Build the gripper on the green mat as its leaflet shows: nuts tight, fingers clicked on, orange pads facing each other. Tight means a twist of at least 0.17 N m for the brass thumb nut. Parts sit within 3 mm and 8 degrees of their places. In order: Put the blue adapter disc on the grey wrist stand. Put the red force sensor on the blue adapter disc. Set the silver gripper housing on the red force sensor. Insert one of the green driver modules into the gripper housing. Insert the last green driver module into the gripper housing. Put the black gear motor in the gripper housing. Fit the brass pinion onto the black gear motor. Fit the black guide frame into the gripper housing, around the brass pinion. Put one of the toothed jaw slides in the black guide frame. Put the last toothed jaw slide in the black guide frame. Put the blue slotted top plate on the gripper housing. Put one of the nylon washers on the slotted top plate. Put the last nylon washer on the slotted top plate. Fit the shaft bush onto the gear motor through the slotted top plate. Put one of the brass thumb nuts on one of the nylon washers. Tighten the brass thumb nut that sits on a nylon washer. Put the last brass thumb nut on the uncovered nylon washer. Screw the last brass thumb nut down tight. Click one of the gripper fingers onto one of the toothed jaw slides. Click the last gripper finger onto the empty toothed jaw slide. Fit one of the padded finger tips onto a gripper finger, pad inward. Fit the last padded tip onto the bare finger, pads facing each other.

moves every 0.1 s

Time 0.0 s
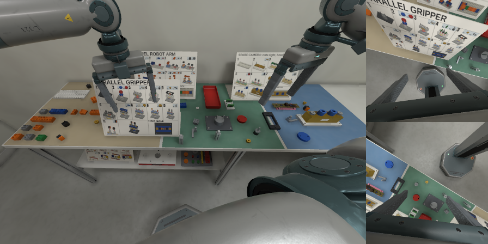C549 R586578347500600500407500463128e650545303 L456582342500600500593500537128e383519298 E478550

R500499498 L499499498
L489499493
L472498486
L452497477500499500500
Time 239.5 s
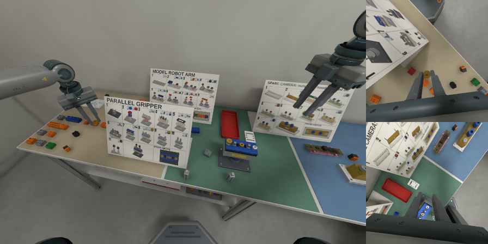C546 R609579344500600500522500403035e657543280 L387618369500600501424500435024e348543293 E500546

L523416494499501500500
L527417493
L537425492499502500500
L549436489500502500500e520468518
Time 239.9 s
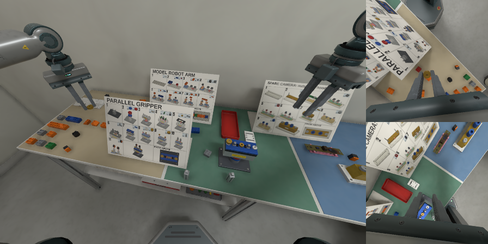C546 R609580344500600500522500403035e657543280 L395592367500600500424500435024e351533295 E500546

L563455487500503500500e524470522
L574472484500503500500
L581485483499504499500
L584491482499504499500
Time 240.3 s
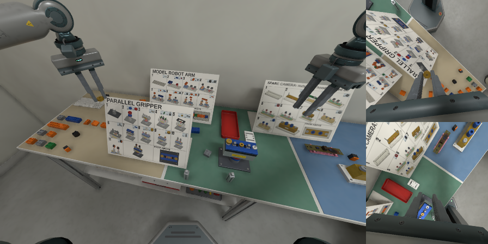C546 R609579344500600500522500403035e657543280 L417580363499600501422500438024e359524302 E500546

L585493482500504499500
L585494482500504499500e545482537
L585494482500504499500e550479536
L585494482500504499500
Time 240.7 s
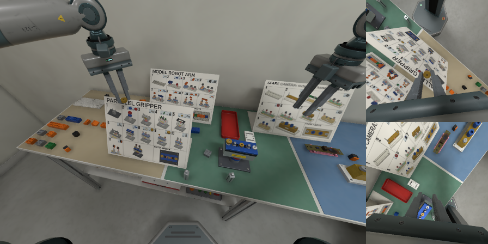C546 R609580344500600500522500403035e657543280 L444578358499600500419500442024e372518313 E500546

L583494483500503499500
L580494483500503499500
L571495484500503499500
L561495486500503499500
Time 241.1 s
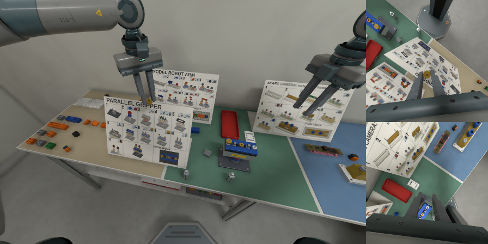C546 R609580344500600500522500403035e656543280 L467576353499600500417500444024e390512323 E500546

L549496489
L537497491500502499500
L522498494
hold
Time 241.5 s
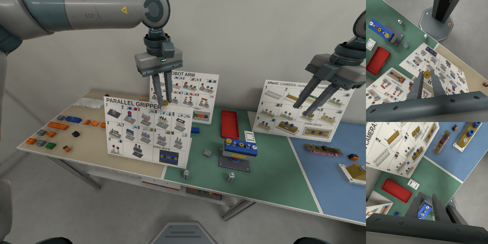C546 R609580344500600500522500403035e656543280 L483575350500600500416500446024e401510327 E500546

L503499498
hold
hold
hold
hold
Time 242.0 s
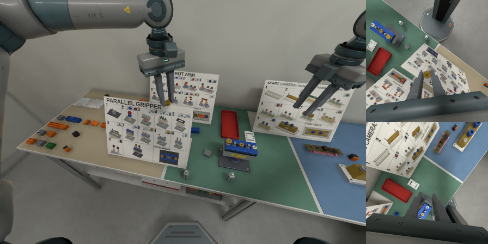C546 R609579344500600500522500403035e656543280 L485575350500600500415500447024e402510328 E500546

hold
L497499499
hold
hold
hold
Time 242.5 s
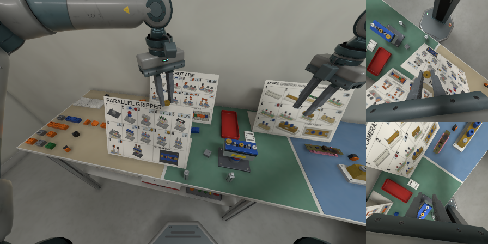C546 R609580344500600500522500403035e656543280 L484575350500600500415500447024e402510328 E500546

hold
hold
B499495500
B497487500
B495477500
